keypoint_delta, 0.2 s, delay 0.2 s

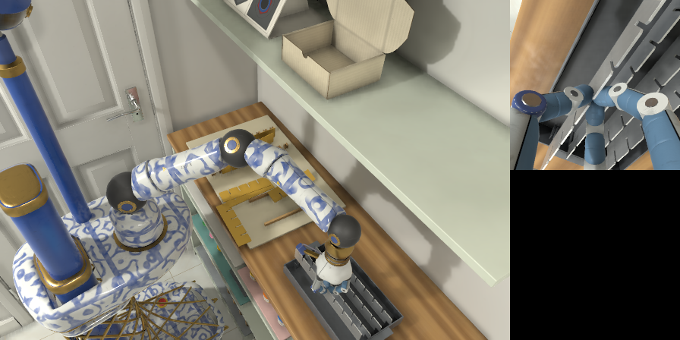R 176 1037 569, -4 100 0, 86 4 51, 0, tips 0 -10 144, 6 3 143, -6 3 143. Base. Camera 1126, -1 72 70, 100 1 0

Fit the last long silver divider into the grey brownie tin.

R502507495500501501500501501t500511494i487493492m512493492 B500500500
